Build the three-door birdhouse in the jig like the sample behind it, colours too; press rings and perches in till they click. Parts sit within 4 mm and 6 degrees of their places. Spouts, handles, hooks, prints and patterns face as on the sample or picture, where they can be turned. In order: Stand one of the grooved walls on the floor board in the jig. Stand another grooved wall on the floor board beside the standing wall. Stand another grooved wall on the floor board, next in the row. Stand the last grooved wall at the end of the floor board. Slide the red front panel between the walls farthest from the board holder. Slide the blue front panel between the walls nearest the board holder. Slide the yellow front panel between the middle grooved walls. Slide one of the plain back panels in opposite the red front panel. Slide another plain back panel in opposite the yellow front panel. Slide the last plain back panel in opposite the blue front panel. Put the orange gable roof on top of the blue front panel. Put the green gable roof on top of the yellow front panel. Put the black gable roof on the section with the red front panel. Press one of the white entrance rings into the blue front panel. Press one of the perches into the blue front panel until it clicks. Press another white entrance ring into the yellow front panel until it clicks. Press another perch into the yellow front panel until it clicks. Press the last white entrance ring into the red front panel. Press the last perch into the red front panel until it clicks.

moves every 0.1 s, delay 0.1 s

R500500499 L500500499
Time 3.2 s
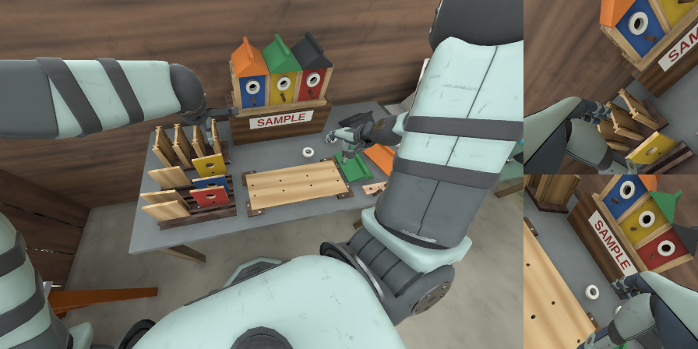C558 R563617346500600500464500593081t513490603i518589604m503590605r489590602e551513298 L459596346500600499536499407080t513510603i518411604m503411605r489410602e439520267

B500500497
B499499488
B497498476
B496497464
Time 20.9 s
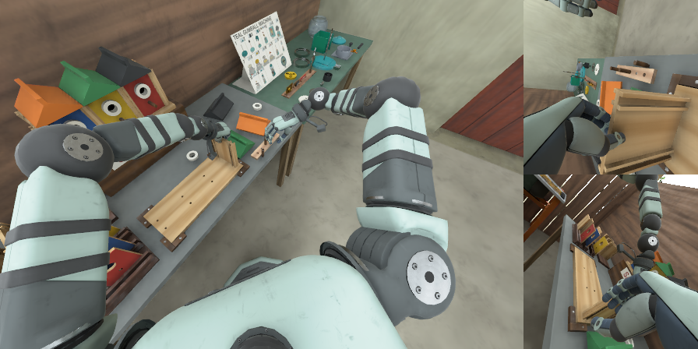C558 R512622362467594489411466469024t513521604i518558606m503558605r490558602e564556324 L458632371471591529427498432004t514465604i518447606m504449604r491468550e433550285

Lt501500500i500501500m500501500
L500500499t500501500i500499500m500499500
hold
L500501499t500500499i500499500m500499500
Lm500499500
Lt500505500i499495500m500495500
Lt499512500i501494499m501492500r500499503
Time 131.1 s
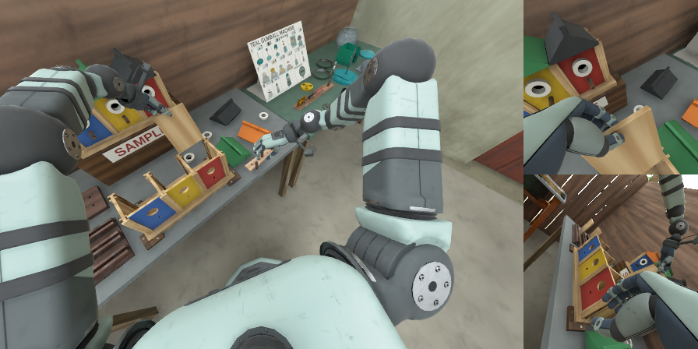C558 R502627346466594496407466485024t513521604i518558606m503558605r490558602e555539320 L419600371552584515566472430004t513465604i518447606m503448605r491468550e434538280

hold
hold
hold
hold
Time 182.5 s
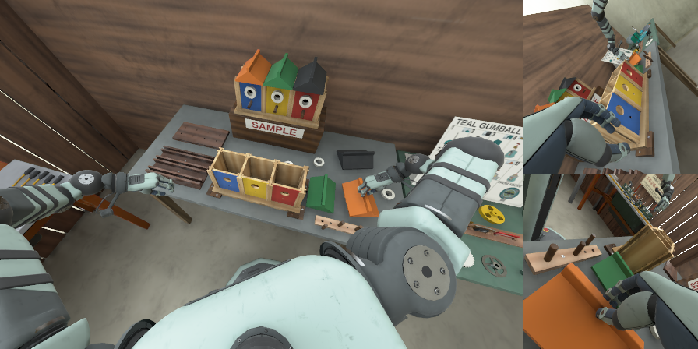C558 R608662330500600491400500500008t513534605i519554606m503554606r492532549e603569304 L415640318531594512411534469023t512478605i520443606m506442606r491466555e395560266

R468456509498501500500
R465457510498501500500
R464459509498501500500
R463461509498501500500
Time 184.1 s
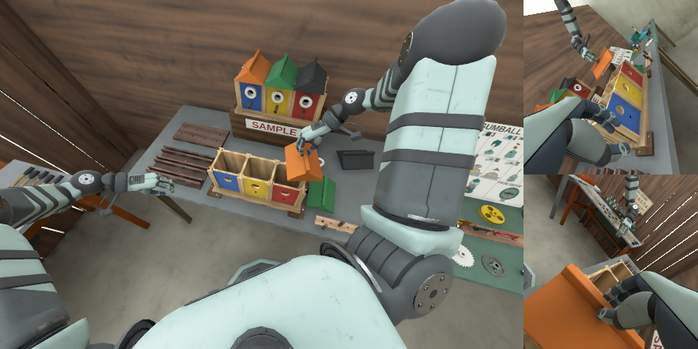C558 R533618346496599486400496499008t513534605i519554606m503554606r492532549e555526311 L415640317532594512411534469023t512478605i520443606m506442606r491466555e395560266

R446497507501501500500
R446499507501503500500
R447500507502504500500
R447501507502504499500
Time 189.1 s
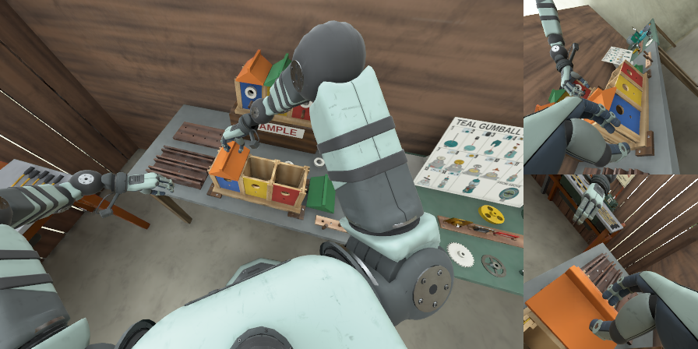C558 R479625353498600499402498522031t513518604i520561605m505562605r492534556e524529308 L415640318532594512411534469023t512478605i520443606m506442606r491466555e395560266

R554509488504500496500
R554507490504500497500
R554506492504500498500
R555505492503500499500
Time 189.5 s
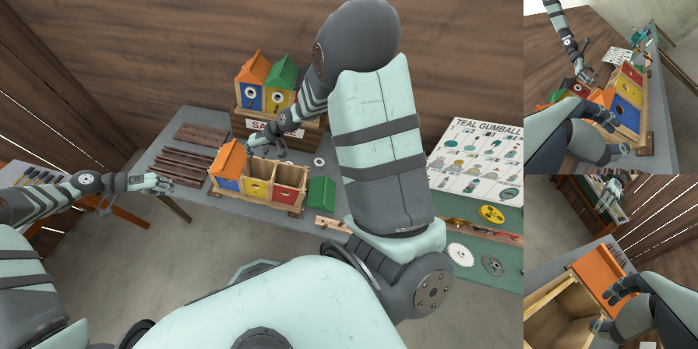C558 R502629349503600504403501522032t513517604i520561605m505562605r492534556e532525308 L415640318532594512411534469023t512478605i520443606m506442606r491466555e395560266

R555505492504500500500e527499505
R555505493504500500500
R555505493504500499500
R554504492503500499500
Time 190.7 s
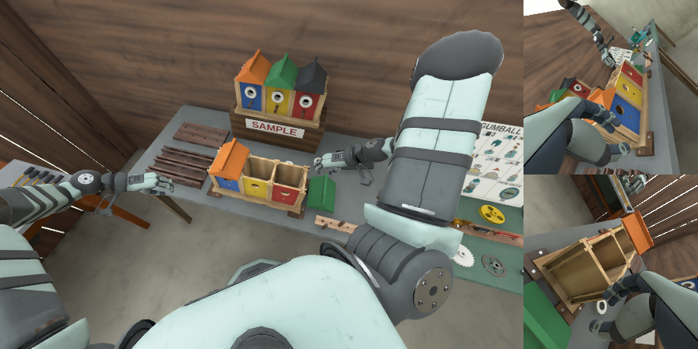C558 R564647340504598518403499525032t513517604i520561605m505562605r492534556e574542316 L415640318532594512411534469023t512478605i520443606m506442606r491466555e395560266

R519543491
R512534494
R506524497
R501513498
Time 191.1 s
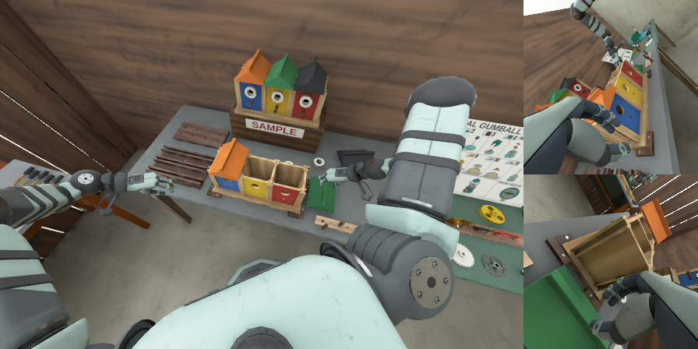C558 R571664337504598517403499526032t513517604i520561605m505562605r492534556e582555318 L415640318532594512411534469023t512478605i520443606m506442606r491466555e395560266

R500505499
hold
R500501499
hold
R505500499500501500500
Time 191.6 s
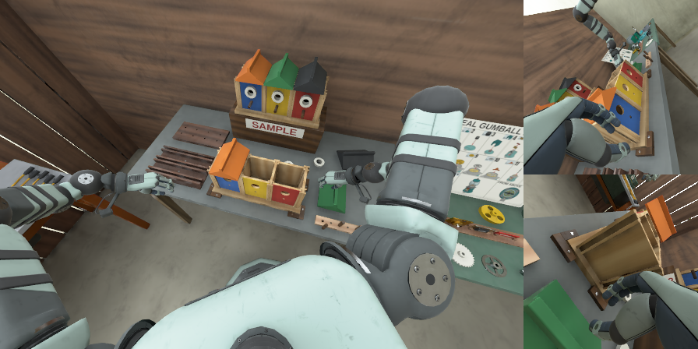C558 R571666337504598517403499526032t513517604i520561605m505562605r492534556e582556318 L415640318532594512411534469023t512478605i520443606m506442606r491466555e395560266

R512500499
R519500499
R525500499
R524500499
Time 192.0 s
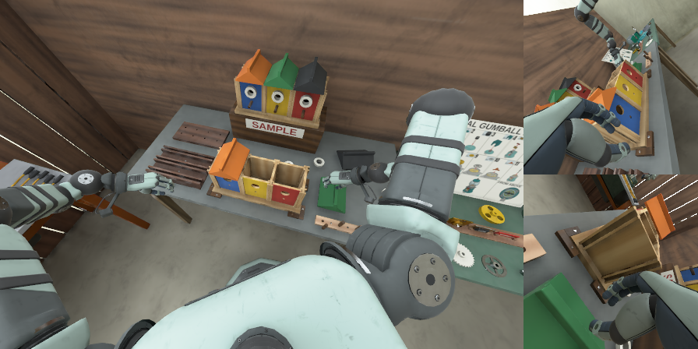C558 R578666337504598517404499527032t513517604i520561605m505562605r492534556e586557316 L415640318532594512411534469023t512478605i520443606m506442606r491466555e395560266

R519500499
R511500499
hold
hold
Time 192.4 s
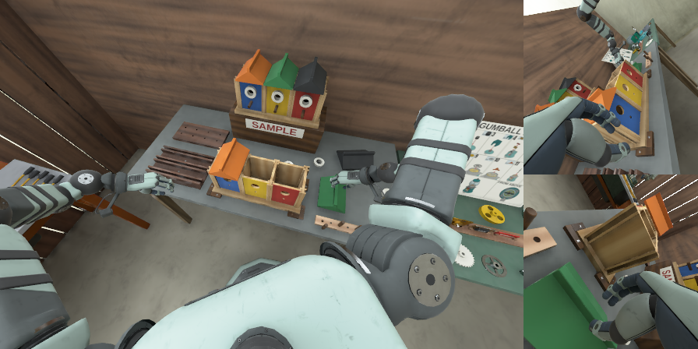C558 R583665337504598517404499527032t513517604i520561605m505562605r492534556e589559315 L415640318532594512411534469023t512478605i520443606m506442606r491466555e395560266

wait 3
R499501500
hold
hold
R500509499
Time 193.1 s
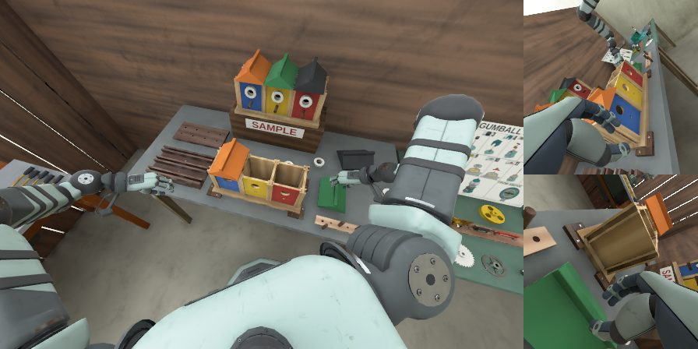C558 R583666338504598517404499527032t513517604i520561605m505562605r492534556e589559315 L415640318532594512411534469023t512478605i520443606m506442606r491466555e395560266

R500517499
R500519499
R500516499
R500510499
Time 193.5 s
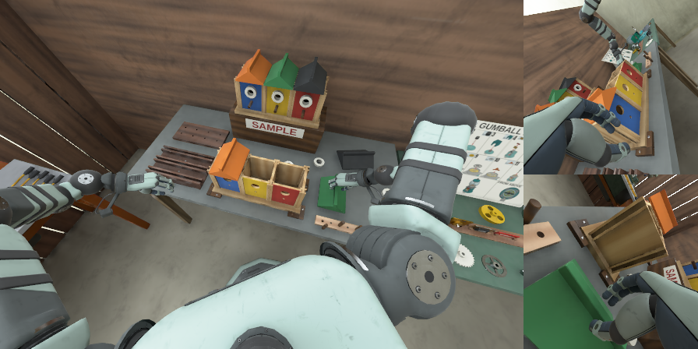C558 R583672338504598517404499527032t513517604i520561605m505562605r492534556e590564315 L415640318532594512411534469023t512478605i520443606m506442606r491466555e395560266

R500504499
hold
hold
Rt500512500i498495500m498494501r500499495
Rt500514499i499494500m498492499
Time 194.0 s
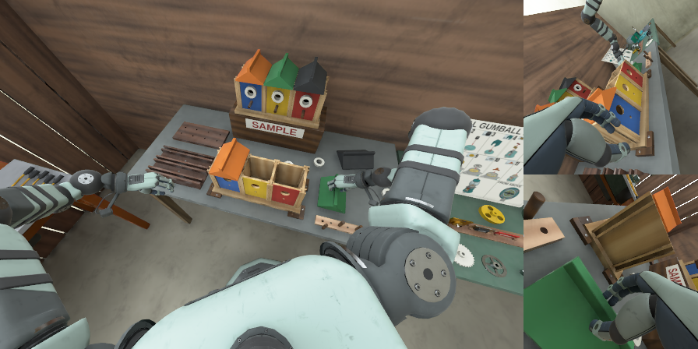C558 R583673338504598517404500527031t513517604i520561605m505561605r492533555e591565315 L415640318532594512411534469023t512478605i520443606m506442606r491466555e395560266

Rt500515499i499494500m499491498
Rt501514498i500493500m500491498r500499497
Rt502515497i499493499m500492498
Rt502518495i499492499m500492498
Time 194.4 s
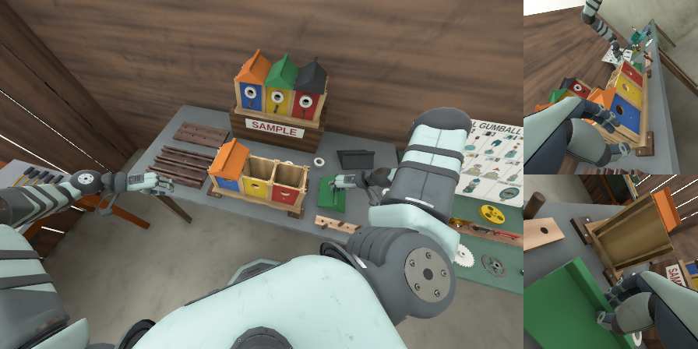C558 R583673338504598517404500527009t513531604i519553606m503553605r492532550e591565315 L415640318532594512411534469023t512478605i520443606m506442606r491466555e395560266

Rt502521492i499490497m500491496
Rt502522491i499489496
Rt502523490m501491496
hold
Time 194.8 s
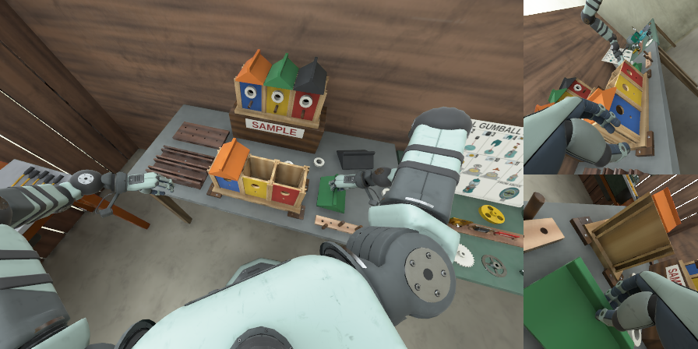C558 R583673338504598517404499527008t513533605i518553606m502553605r492532549e591565315 L415640318532594512411534469023t512478605i520443606m506442606r491466555e395560266

Rt502524490
hold
R500499499
R500492499
R499481500
R498466501500500501500
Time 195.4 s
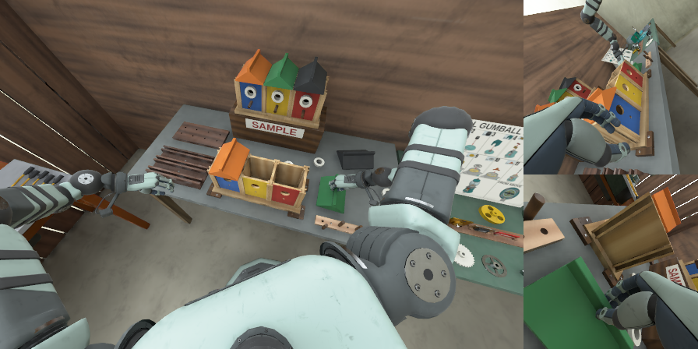C559 R583671337504598517404500527007t513534605i518554606m503554606r492532549e589562314 L415640318532594512411534469023t512478605i520443606m506442606r491466555e395560266

R496452501499499503500
R494445503499499504500
R492444505498499505500
R489446506498499506500
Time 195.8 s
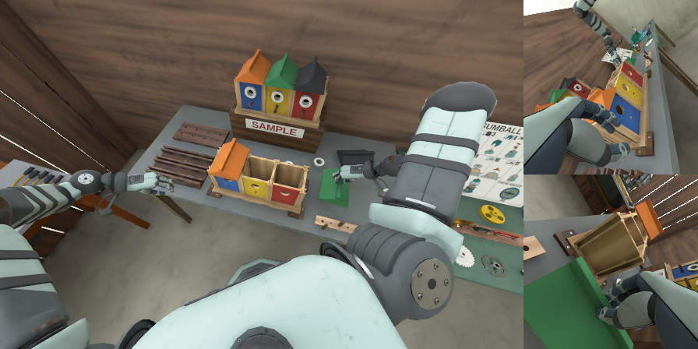C558 R581652339500599516403496526007t513534605i518554606m503554606r492532549e585546313 L415640318532594512411534469023t512478605i520443606m506442606r491466555e395560266

R484448506499498505500
R475452505500497504500
R467455505501496503500
R461461505502496502500
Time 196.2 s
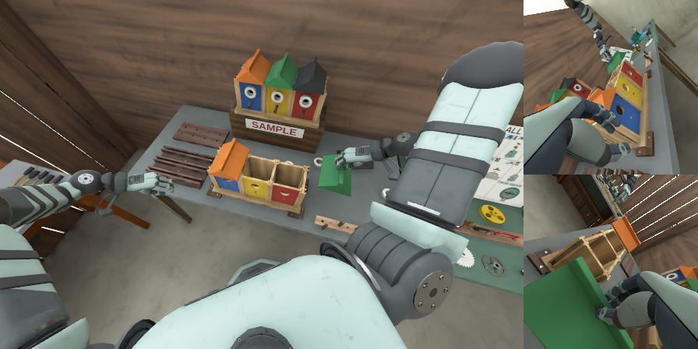C558 R573631341493599514403490523007t513534605i518554606m503554605r492532549e576532309 L415640318532594512411534469023t512478605i520443606m506442606r491466555e395560266

R457466505503496501500
R453471505503495500500
R452474505502495500500
R449480504502497499500
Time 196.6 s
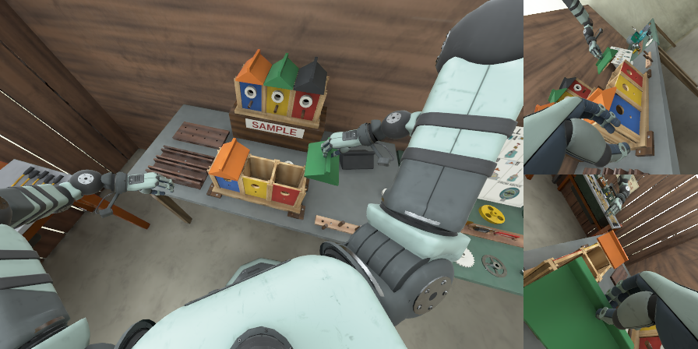C558 R554617344492598517402489516007t513534605i518554606m503554606r492532549e561521305 L415640318532594512411534469023t512478605i520443606m506442606r491466555e395560266

R447485504502498499500
R446493503501499498500
R445499502500499498500
R445506501500500497500
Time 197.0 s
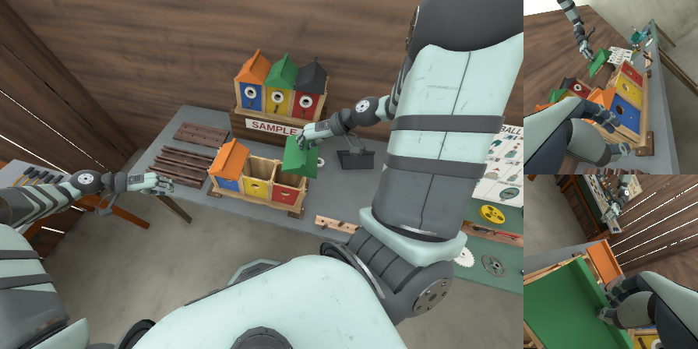C558 R532613346494598518401492513007t513534605i518554606m503554606r492532549e544517302 L415640318532594512411534469023t512478605i520443606m506442606r491466555e395560266

R446510501500501497500
R447513501500501496500
R448514502500501496500
R456518501500501497500
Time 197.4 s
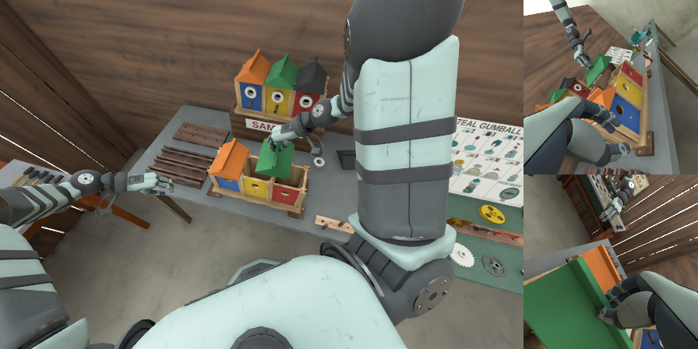C558 R509618347500598518401497514007t513534605i518554606m503554606r492532549e526520301 L415640317532594512411534469023t512478605i520443606m506442606r491466555e395560266

R467522500500501498500
R483522500
R495518500e491514509
R501509499
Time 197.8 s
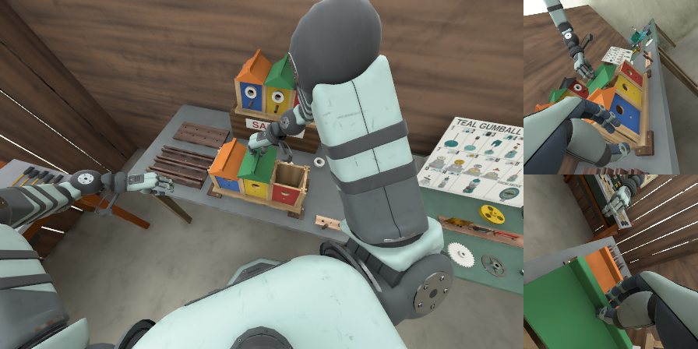C558 R497627348503598517401500515007t513534605i518554606m503554606r492532549e519526303 L415640317532594512411534469023t512478605i520443606m506442606r491466555e396560266

hold
hold
hold
R501499499
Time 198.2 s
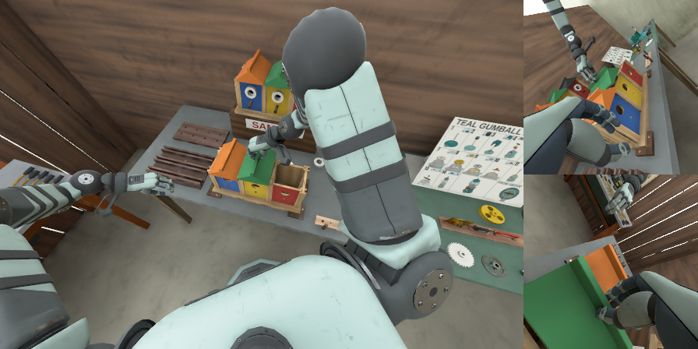C558 R497629348503598517401500515007t513534605i518554606m503554606r492532549e518527303 L415640317532594512411534469023t512478605i520443606m506442606r491466555e395560266

hold
hold
hold
R503503498500502499500
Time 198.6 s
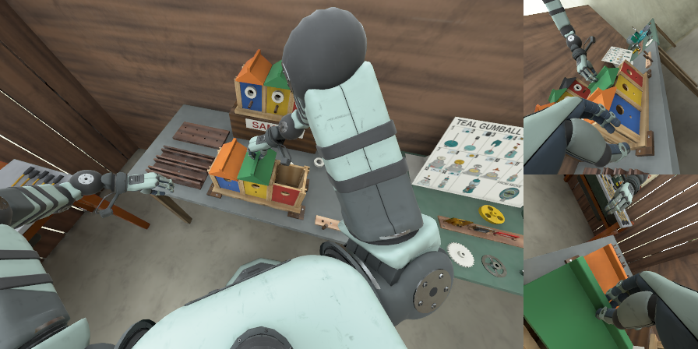C558 R497629348503598517401500515007t513534605i518554606m503554606r492532549e518527303 L415640317532594512411534469023t512478605i520443606m506442606r491466555e395560266

R504508497500504499500
R503509497500503499500
R501507498
R501505499
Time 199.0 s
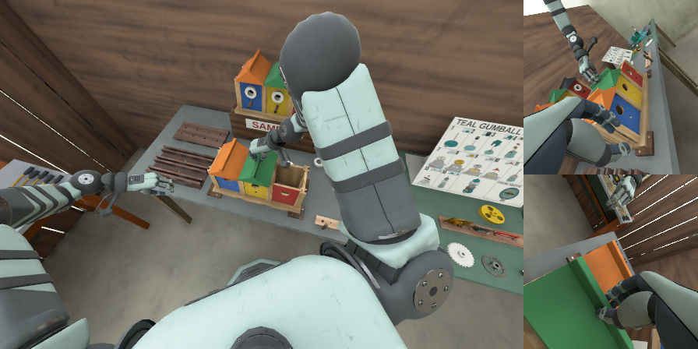C558 R498632347505598517402502519007t513534605i518554606m503554606r492532549e517529304 L415640317532594512411534469023t512478605i520443606m506442606r491466555e395560266

R501505499
hold
hold
hold
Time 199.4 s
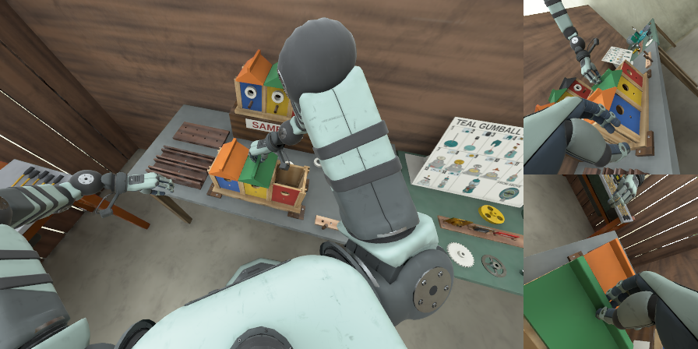C558 R498633348505598517402501519007t513534605i518554606m503553605r492532549e517530305 L415640318532594512411534469023t512478605i520443606m506442606r491466555e395560266

R501502499t501504498i500491497m500493497
Rt500502499i500497499m500497499
Rt500501500i500501500m500501500
Rt500501500
Ri500502500m500502500
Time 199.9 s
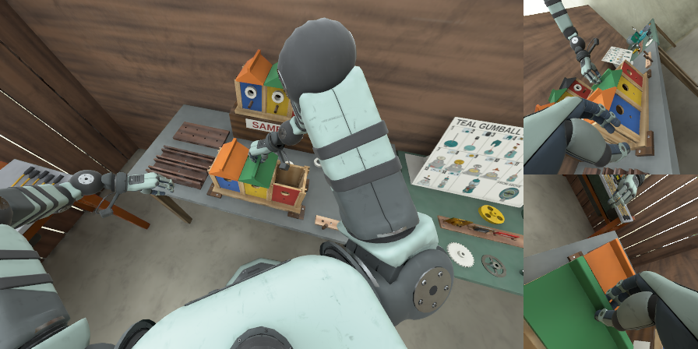C558 R498634348505598517402501519011t513532605i518556606m503555605r492532549e517530305 L415640318532594512411534469023t512478605i520443606m506442606r491466555e395560266

Rt500500499
Rt500498499i499503500m500503500
Rt500492499i500506500m500507500r500500502
Rt499487499i501507500m501508500r500501504
Rt499490500i502504500m502505500
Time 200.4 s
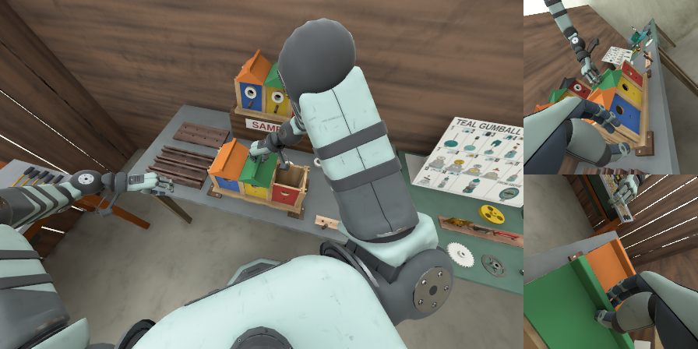C558 R498634348505598517402502519020t513527604i518560606m503560605r492532550e517530305 L415640318532594512411534469023t512478605i520443606m506442606r491466555e395560266

R501499500t500495500i502500500m502500500r500501504
R501491499t500496500i501502500m501502500r500501503e506491496
R503482500500501500500i501501500m501502500e513484493
R514480502499504501500t500497500m501501500e519482494
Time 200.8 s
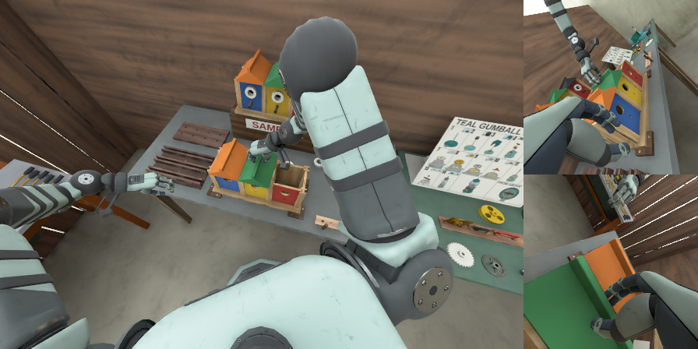C558 R499631347505598517402502519032t513519604i520564606m505563605r492533555e520526304 L415640317532594512411534469023t512478605i520443606m506442606r491466555e395560266

R528484506499509502500i500498500m500499500
R542494510498513502500m500498500
R551505513497515503500m500498500
R554511514497516503500
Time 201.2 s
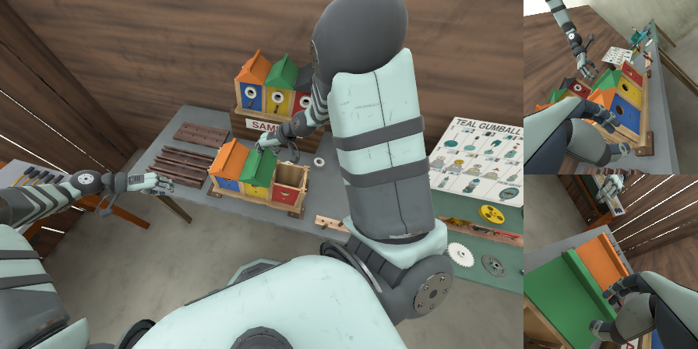C558 R511626351505599514405500532033t513517604i520562606m505563605r492533555e531523306 L415640318532594512411534469023t512478605i520443606m506442606r491466555e395560266

R554512515497517502500
R553512515497517502500
R553513515498517502500
R552515516498517501500
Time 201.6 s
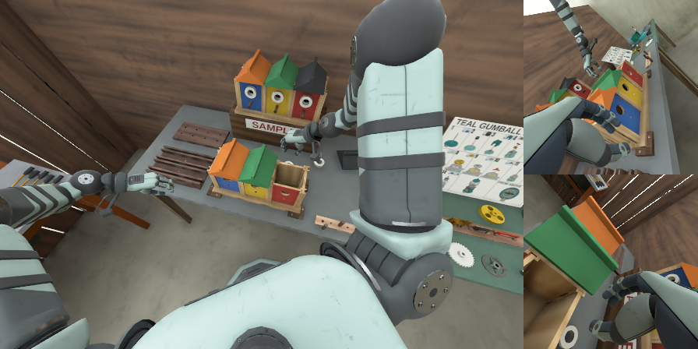C558 R534631357503600508416498555032t513517604i520562606m505562605r492533555e546527313 L415640318532594512411534469023t512478605i520443606m506442606r491466555e395560266

R551515518498517500500
R550517520498517499500
R549518520498517498500
R548518520498517498500
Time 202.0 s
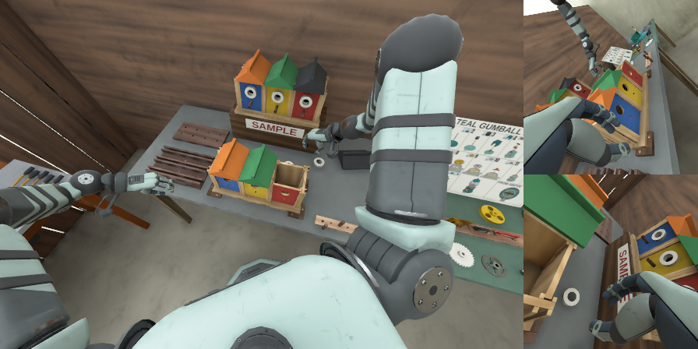C558 R555638366505600504432500574032t513517604i520562606m505562605r492533555e557535317 L415640318532594512411534469023t512478605i520443606m506442606r491466555e395560266

R548519520498516498500
R548519520499516497500
R549519519500516497500
R549519517501515497500
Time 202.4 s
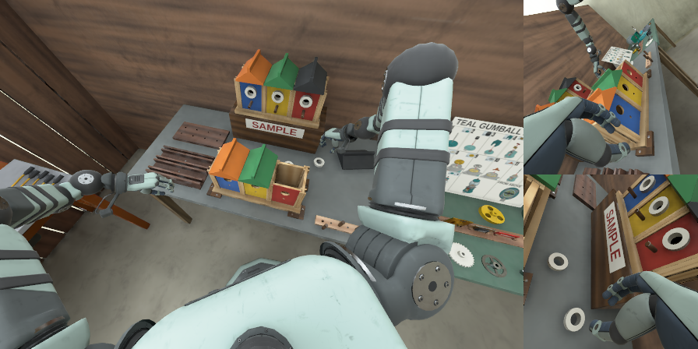C558 R576645374509600500452504588032t513517604i520562606m505562605r492533555e566544320 L415640318532594512411534469023t512478605i520443606m506442606r491466555e395560266

R550519516502514497500
R550519515502514497500
R550519514503514497500
R550519513503514497500
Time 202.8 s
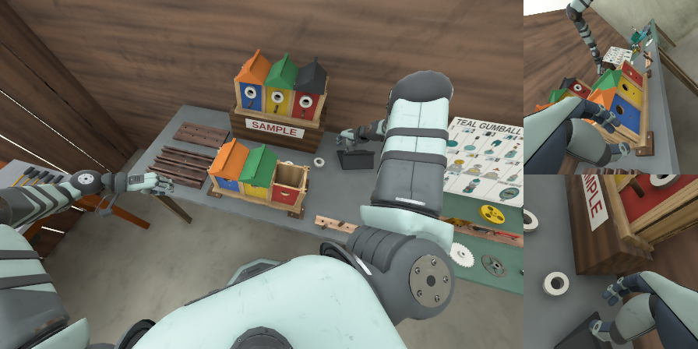C558 R597653381512599499472504596032t513517604i520562606m505562605r492533555e576556321 L415640318532594512411534469023t512478605i520443606m506442606r491466555e395560266

R549518513504513497500
R546517512503512497500
R541516510503511497500
R527516506502508498500
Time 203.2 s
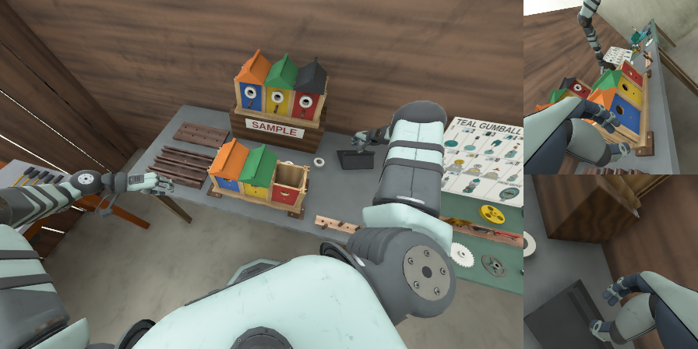C558 R617661387516599500490501600032t513517604i520562606m505562605r492533555e584571319 L415640318532594512411534469023t512478605i520443606m506442606r491466555e395560266

R513515502
R503509500501501499500
hold
hold
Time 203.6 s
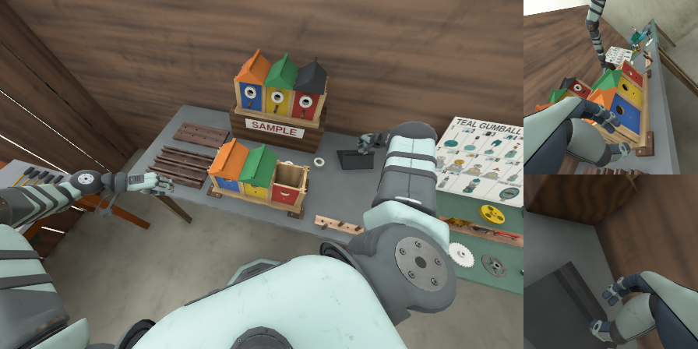C558 R623666388518598501496500600032t513517604i520562606m505562605r492533555e586577318 L415640318532594512411534469023t512478605i520443606m506442606r491466555e395560266

hold
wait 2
R499500500
R498500500
hold
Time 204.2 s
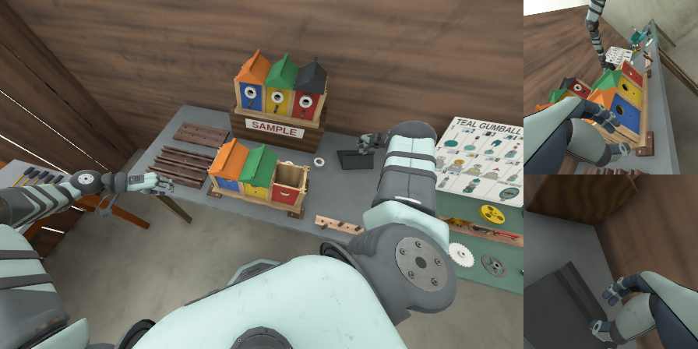C558 R623666389518598501496500600032t513517604i520562606m505562605r492533555e585577318 L415640318532594512411534469023t512478605i520443606m506442606r491466555e395560266

hold
hold
R501508498
R502516498500501500500
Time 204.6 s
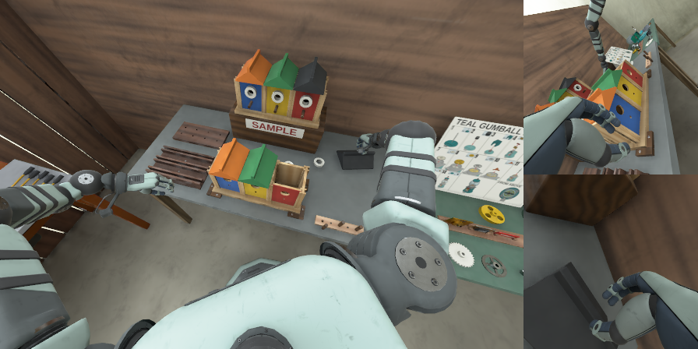C558 R623667389518598501496500600032t513517604i520562606m505562605r492533555e586578318 L415640318532594512411534469023t512478605i520443606m506442606r491466555e395560266

R502519498
R501516499
R500509499
R500503499
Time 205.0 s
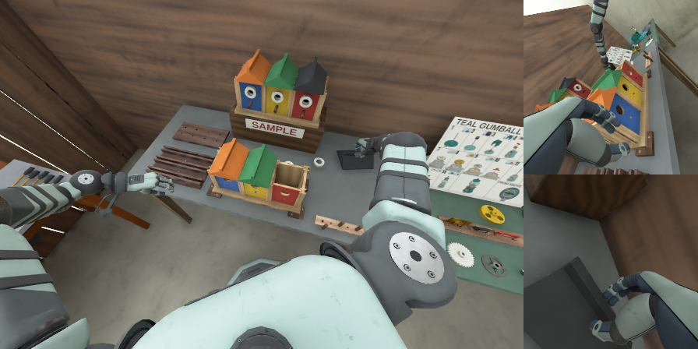C558 R623673388518598501497500600032t513517604i520562606m505562605r492533555e586585317 L415640318532594512411534469023t512478605i520443606m506442606r491466555e395560266

hold
hold
Rt500512500i498495500m498494501r500499495
Rt500514500i499493500m498492500
Rt500515499i499493500m498491499r500499496
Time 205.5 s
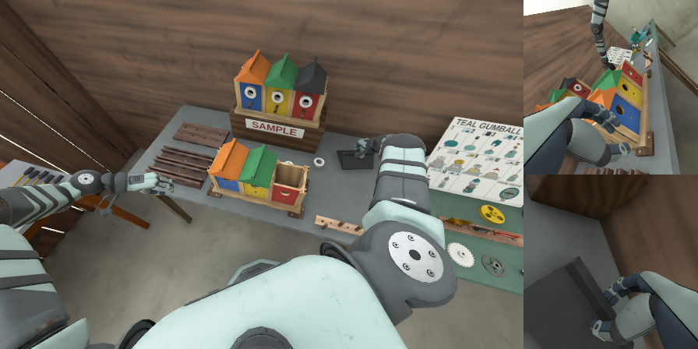C558 R623673389518598501497500600024t513522605i519560606m504559606r492533552e586585317 L415640318532594512411534469023t512478605i520443606m506442606r491466555e395560266

Rt501514498i500492499m500491497r500499498
Rt502513497i499491498m500491497
Rt503519494i499491498m500490497
Rt503522492i499490497m500490496
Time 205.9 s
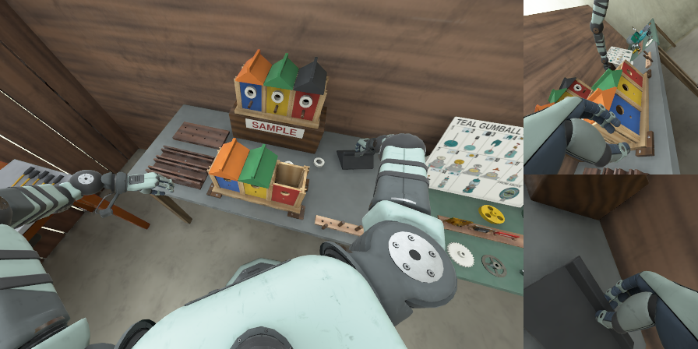C558 R623673389518598501496500600009t513532605i518553605m503552605r492532550e586585317 L415640318532594512411534469023t512478605i520443606m506442606r491466555e395560266

Rt503522491
Rt503523490
Rt502524490
Rt502524489
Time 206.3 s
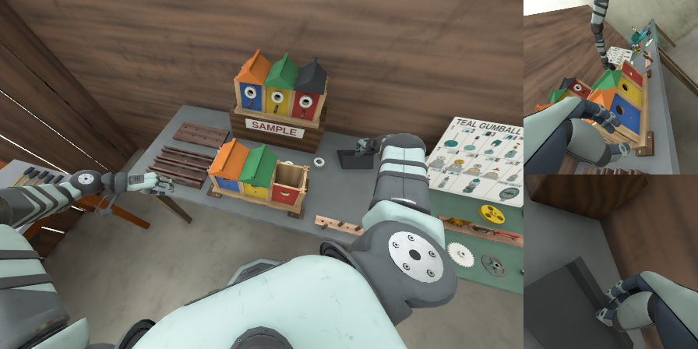C558 R623673389518598501496500600008t513533605i518553606m502552605r492532549e586585317 L415640318532594512411534469023t512478605i520443606m506442606r491466555e395560266

hold
R500499499
R499491499
R498481498
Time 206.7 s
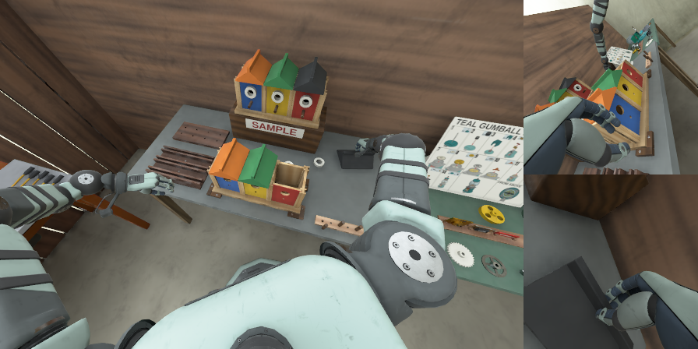C558 R623673388518598501496500600007t513533605i518554606m502553606r492532549e586584317 L415640318532594512411534469023t512478605i520443606m506442606r491466555e395560266

R490468495501496500500
R480458489500490501500 L499501497500500500500
R469457483499485502500
R464460479499482502500
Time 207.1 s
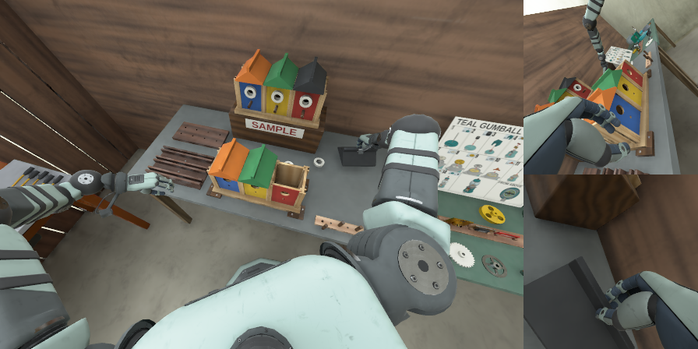C559 R617660385517599502487500599007t514534605i518554606m502553606r492532549e583564319 L415640317531594512411534469023t512478605i520443606m506442606r491466555e395560265

R461462477500481502500 L500500499
R460463478500480503500 L500500499
R459465477500480502500
R458466477500480502500
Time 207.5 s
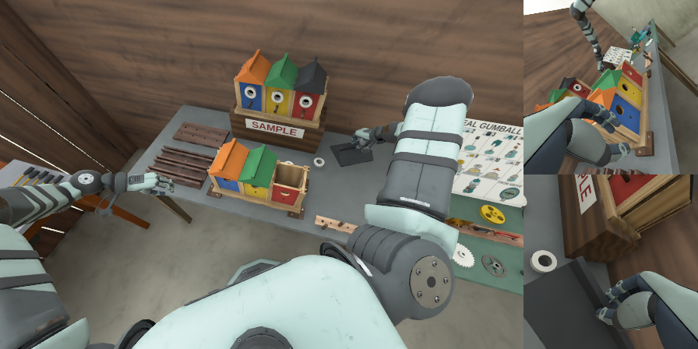C559 R601645376513599506461500592007t514534605i518554606m502553606r492532549e577547317 L415640317531594512411534469023t512478605i520443606m506442606r491466555e395560266

R456467477500480502500
R455469477501480502500
R454472477501480501500
R453474477502480501500
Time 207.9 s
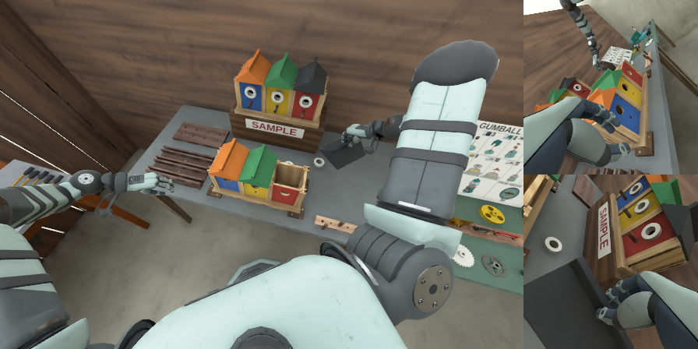C558 R583632367509599510436498577007t514534605i518554606m502553606r492532549e568534314 L415640317531594512411534469023t512478605i520443606m506442606r491466555e395560266

R453474477502481501500e472479493
R453475476502481501500e472480492
R453476476502481501500
R453477477502481501500
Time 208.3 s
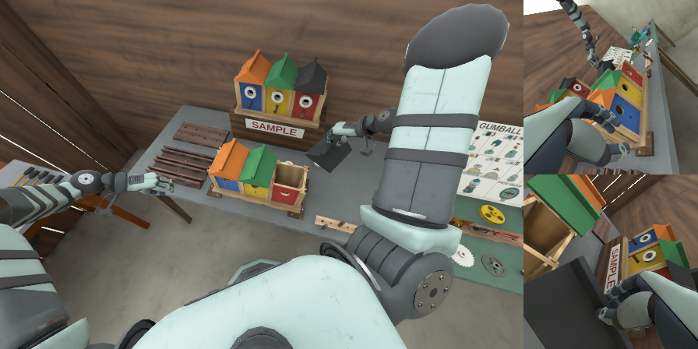C558 R564622358505599515418495556007t514534605i518554606m502553606r492532549e557525310 L415640317531594512411534469023t512478605i520443606m506442606r491466555e395560266

R452482476501481500500
R451489475501482499500
R450499474501483497500
R452508474500485497500
